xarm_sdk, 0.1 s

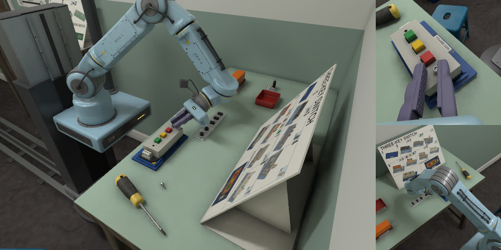R 485 -9 63, -46 -80 -37, -87 50 0, 15. Camera 856 -500 513, -44 67 -61, 84 54 -2
arm.set_servo_cartesian([484.8, -9.4, 63.1, 179.8, -68.0, -119.6])
arm.set_gripper_position(174)

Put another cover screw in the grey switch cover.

arm.set_servo_cartesian([486.7, -14.7, 75.8, 179.8, -65.3, -122.7])
